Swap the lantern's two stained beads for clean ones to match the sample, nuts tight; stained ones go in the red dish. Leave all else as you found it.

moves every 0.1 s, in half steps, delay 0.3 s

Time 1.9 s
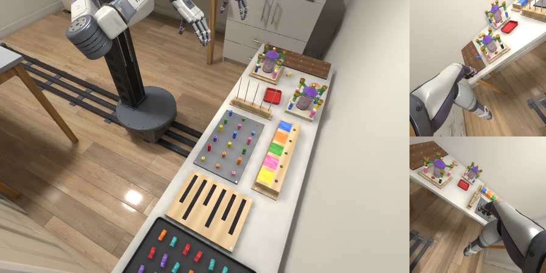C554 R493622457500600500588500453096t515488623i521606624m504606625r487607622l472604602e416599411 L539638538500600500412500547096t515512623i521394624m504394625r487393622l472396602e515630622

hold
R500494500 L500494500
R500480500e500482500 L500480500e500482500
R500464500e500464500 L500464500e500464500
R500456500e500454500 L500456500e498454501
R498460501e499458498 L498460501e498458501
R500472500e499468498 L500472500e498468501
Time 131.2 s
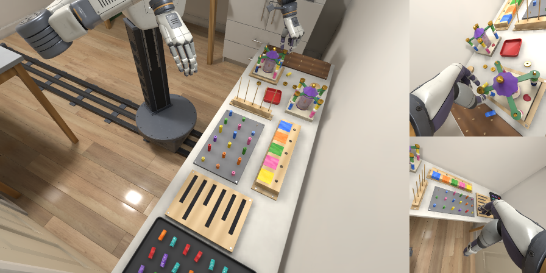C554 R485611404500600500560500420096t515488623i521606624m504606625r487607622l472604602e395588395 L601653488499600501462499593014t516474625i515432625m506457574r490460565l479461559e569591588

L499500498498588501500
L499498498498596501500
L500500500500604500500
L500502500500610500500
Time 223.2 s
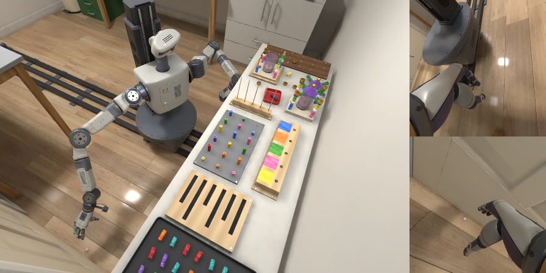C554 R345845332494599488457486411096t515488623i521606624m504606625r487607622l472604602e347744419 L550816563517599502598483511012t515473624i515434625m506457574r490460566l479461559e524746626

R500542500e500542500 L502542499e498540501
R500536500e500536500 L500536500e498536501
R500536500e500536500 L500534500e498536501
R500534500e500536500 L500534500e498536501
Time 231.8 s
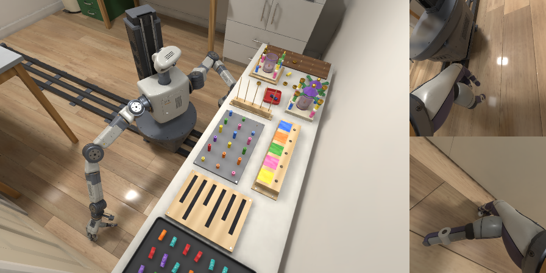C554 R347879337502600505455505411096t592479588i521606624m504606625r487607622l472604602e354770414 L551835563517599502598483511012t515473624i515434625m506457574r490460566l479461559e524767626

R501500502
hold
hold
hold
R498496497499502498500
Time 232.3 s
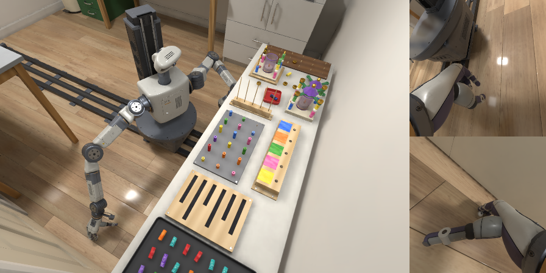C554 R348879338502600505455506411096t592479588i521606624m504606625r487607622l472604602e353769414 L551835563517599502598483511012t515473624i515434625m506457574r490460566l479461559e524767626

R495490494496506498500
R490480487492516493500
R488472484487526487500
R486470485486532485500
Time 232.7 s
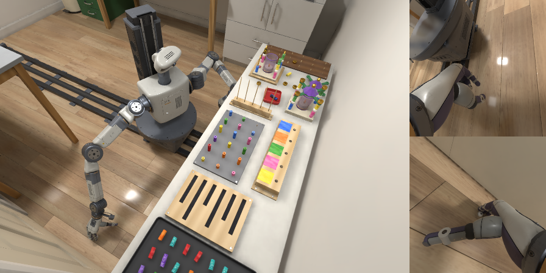C554 R347878337503600504454505411096t592479588i521606624m504606625r487607622l472604602e353769414 L551835563517599502598483511012t515473624i515434625m506457574r490460566l479461559e524767626

R489474489487530487500
R491482492490520490500
R496492495495510497500
R499498498499504498500
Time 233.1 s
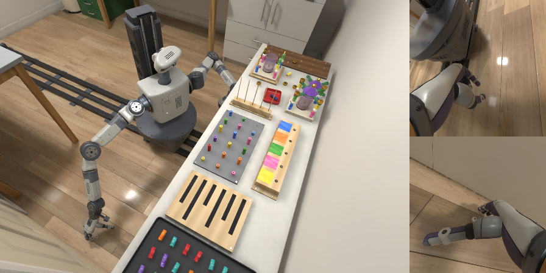C554 R345872334512599493437503422096t592479588i521606624m504606625r487607622l472604602e350767416 L551835563517599502598483511012t515473624i515434625m506457574r490460566l479461559e524767626

hold
R500498500
hold
hold
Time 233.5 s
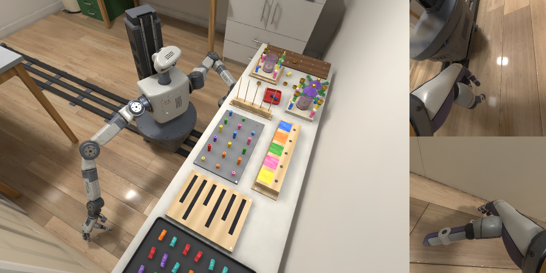C554 R345871333514599490433502425096t592479588i521606624m504606625r487607622l472604602e350767416 L551835563517599502598483511012t515473624i515434625m506457574r490460566l479461559e524767626

Rt498499501m500499500
Rt484498513i498500500m500485500r500492501l500499501
Rt458501528i496500500m500453485r500462496l502480507
Rt442506530i495500500m501445465r502437471l505448498
Rt442511521m502458453r502447450l507438471
Ri498500500m502482464r502474452l505459452
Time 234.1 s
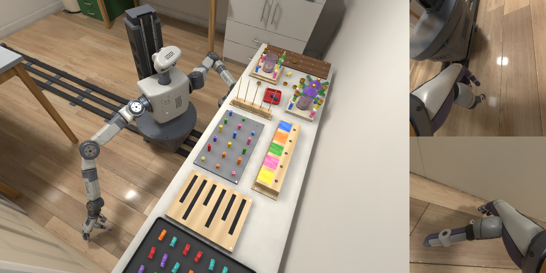C554 R345871333514599490434502425096t583477596i520606624m504596625r487601622l472603603e350766416 L551835563517599502598483511012t515473624i515434625m506457574r490460566l479461559e524767626

Rm501495483r501496473l502486462
Rt494502500m501499495l500500483
hold
R499502498497502500500t498512501i499489501m500500499r500500498l501501497
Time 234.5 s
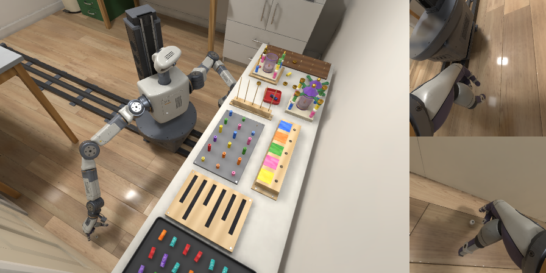C554 R345871333514599490434502425073t519487623i516605624m506544577r489540572l479538570e350766416 L551835563517599502598483511012t515473624i515434625m506457574r490460566l479461559e524767626

R498502497496506498500t499517502r500500499
R496502495495512497500t500515501i500487501
R495502494492516493500t500512500i500487500
R495504494491516492500t500512500i500487500
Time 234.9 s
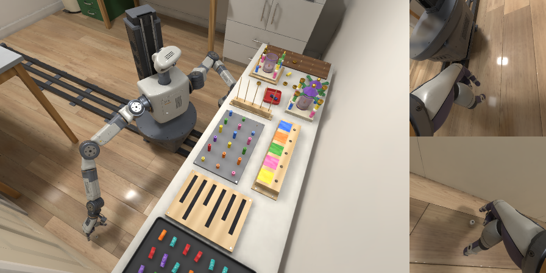C554 R345871333514598489433502426062t515494624i515598625m506544574r490540566l479539560e350767416 L551835563517599502598483511012t515473624i515434625m506457574r490460566l479461559e524767626

R494506492491518492500t500514500i500488500
R494504492489520493500t500512500i500488500
R494504492489520493500t500510500i500488500
R492504493489518496500t500508500i500489500
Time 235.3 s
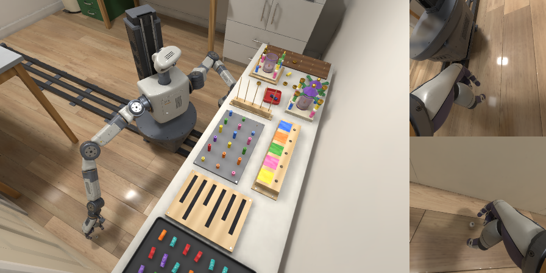C554 R344872331517597482425501434037t515512625i515582625m506543574r490540566l479539559e350768416 L551835563517599502598483511012t515473624i515434625m506457574r490460566l479461559e524767626

R495506494489516496500t500504500i500495500
R496506495492514496500t500503500i500496500
R498504497495510497500t501503499i501495499
R498504497496506498500t501514496i502485496m500500498r500500498l500500498
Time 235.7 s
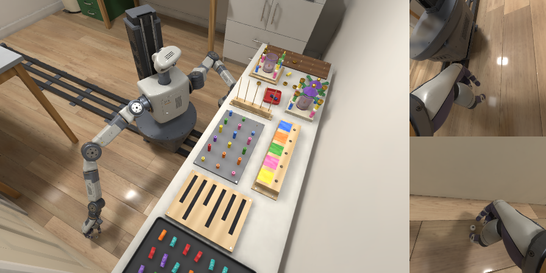C554 R342872329518594472417500445017t515524625i515569625m506543574r490540566l479539559e351770416 L551835563517599502598483511012t515473624i515434625m506457574r490460566l479461559e524767626

R499506498497504500500t501506499i501494499m500500499r500500499l499500500
R499508498500502500500t501512497i501490497m500500498r500500498l500500498
R500506500t499493502i498509502m500500502r500500501l500500501
R500506500t499493502
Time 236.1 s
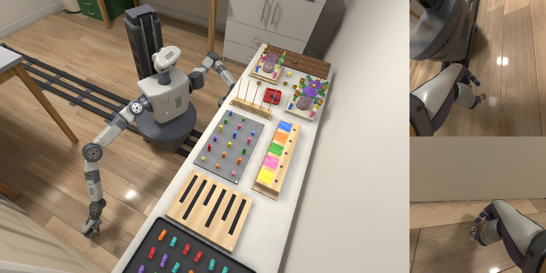C554 R342873328519593467413500450004t515532623i516559623m506543573r490540565l479539558e352772415 L551835563517599502598483511012t515473624i515434625m506457574r490460566l479461559e524767626

R500506500m500500502
R500506500
R500506500
hold
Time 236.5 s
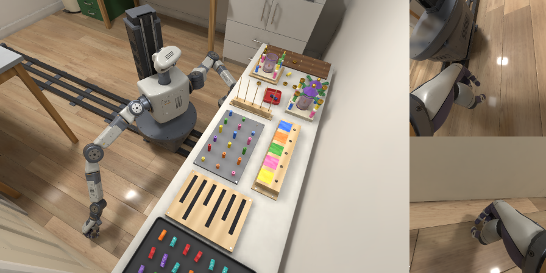C554 R342875328518593467413500451010t515529624i515564625m506543575r490540566l478539559e353773415 L551835563517599502598483511012t515473624i515434625m506457574r490460566l479461559e524767626

R500504500
R500504500
hold
hold
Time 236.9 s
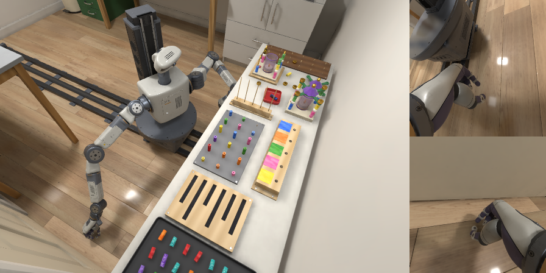C554 R342876328518593467413500451012t515528624i515566625m506543575r490540566l478539559e354774415 L551835563517599502598483511012t515473624i515434625m506457574r490460566l479461559e524767626

hold
R498506501
R498510501
R500514500
R500516500
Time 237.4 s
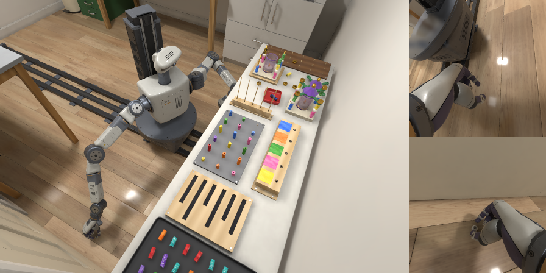C554 R342876328518593467413500451012t515528624i515566625m506543575r490540566l478539559e354774415 L551835563517599502598483511012t515473624i515434625m506457574r490460566l479461559e524767626

R500514500
R500510500
hold
R500506500
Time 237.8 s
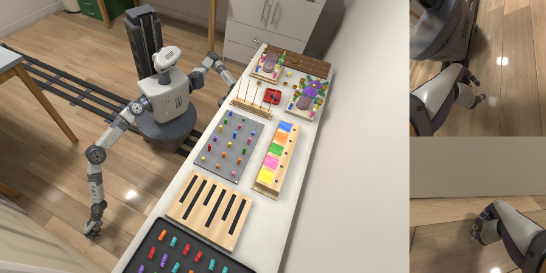C554 R342879328518593468413500451012t515528624i515566625m506543575r490540566l478539559e356777414 L551835563517599502598483511012t515473624i515434625m506457574r490460566l479461559e524767626

hold
hold
R500504500t500506500i500496500
R500502500
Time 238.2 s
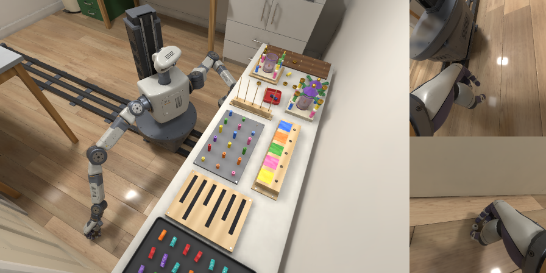C554 R342880328519593467413500451013t515527624i515566625m506543575r490540566l478539559e356777414 L551835563517599502598483511012t515473624i515434625m506457574r490460566l479461559e524767626

Rt500506500
Rt500507499i500496500
Ri500496500
Ri501496500
Rt500504499i500498499m500500499
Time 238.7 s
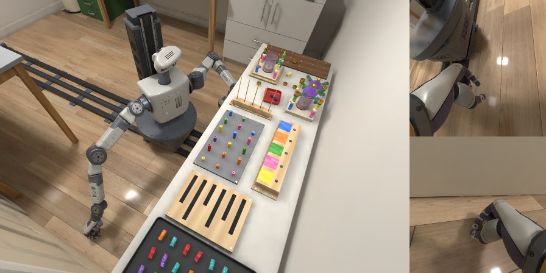C554 R342880328519593468413500450007t515531625i515562625m506543575r490540566l478539559e356777414 L551835563517599502598483511012t515473624i515434625m506457574r490460566l479461559e524767626

R500502500t500509498i501494498m500500497r500500498l501500498
R500500500t501512497i501492497r500500497
R500498500m500500497l501501497
R500492500t500509497m500500497r500500497
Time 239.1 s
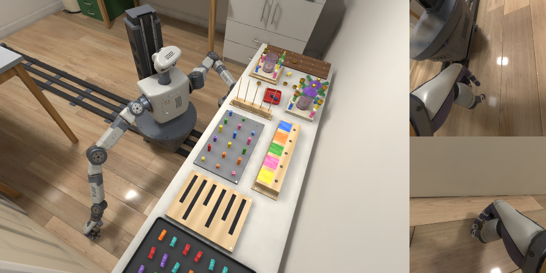C554 R342880328519593467413500451005t515532625i516560625m506543574r490540566l478539559e356777414 L551835563517599502598483511012t515473624i515434625m506457574r490460566l479461559e524767626

R500488500t500505499i501495499m500500497r500500497l500500498
R500486500t500504499m500500497l500500498
R500488500m500500497r500501498
R499490498i500495499l500501499
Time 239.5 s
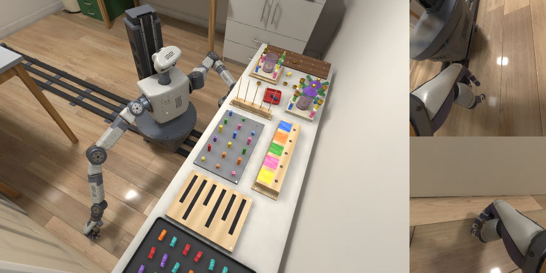C554 R342879328518593467413500451004t515534624i516561625m507544570r490540562l479540556e355776415 L551835563517599502598483511012t515473624i515434625m506457574r490460566l479461559e524767626

Rm500500499
R500498500
hold
hold
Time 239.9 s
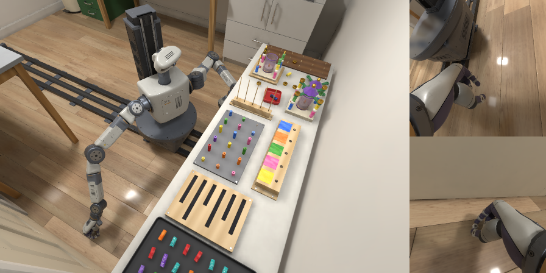C554 R342877328518593467413500451004t515533625i515561626m507544567r490541560l479540554e354774415 L551835563517599502598483511012t515473624i515434625m506457574r490460566l479461559e524767626

hold
R514498505
R530496512501498502500
R544494521504498502500
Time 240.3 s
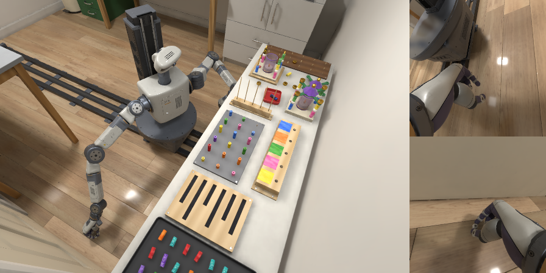C554 R342876328518593467413500451004t515533625i515561626m507544567r490541560l478541554e354774415 L551835563517599502598483511012t515473624i515434625m506457574r490460566l479461559e524767626

R552492525505496503500
R563492529507496502500e494478499
R570490531508496504500
R573490535508496504500
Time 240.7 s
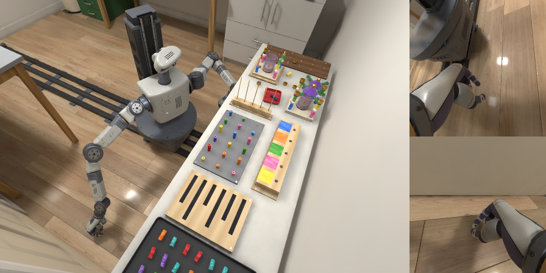C554 R350875332517594470414500449004t515533625i515561626m507544567r490541560l478541554e352771416 L551835563517599502598483511012t515473624i515434625m506457574r490460566l479461559e524767626

R575490535507494505500m500500501
R575490535507494505500t501506498i501494498
R577490534508494504500t501505498i501495498m499500500
R577490534507496502500t501505499
